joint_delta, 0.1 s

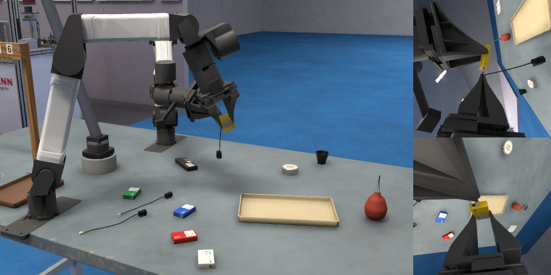R joints 34 15 74 66 96 87, 405 -31 195, 40 15 -90, 72 56 41, 29. L joints 61 -4 142 -46 147 64, 366 5 202, 100 -6 -2, 1 45 -89, 2. Camera 794 -1046 479, -38 88 -29, 92 40 0

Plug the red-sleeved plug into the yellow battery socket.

R505501499487509498490 L495500498507508524498
